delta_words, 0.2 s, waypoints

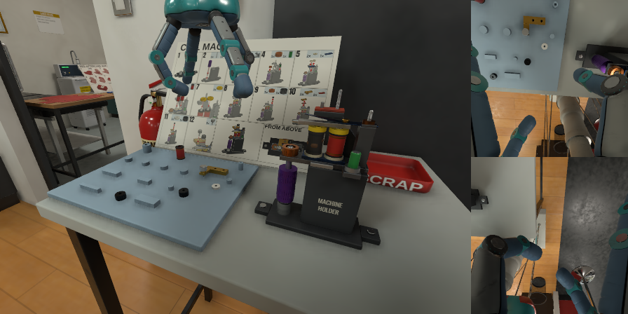R 355 -36 116, 0 100 0, 42 0 -91, 27, tips 0 -20 111, 94 0 110, 0 20 111, -94 0 110. L -36 36 289, 1 100 -1, 89 0 46, 62, tips 0 44 123, 95 0 109, 0 -32 114, -96 0 108. Base. Head 22 24. Camera 216, 0 41 91, 100 0 0

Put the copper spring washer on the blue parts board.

R right 0 open 1t500500500i503500497m500500500r498500498 L right 27 up 15 near 9 cw 16 close 17t500491492i501500500m500510498r500500500 B500500500
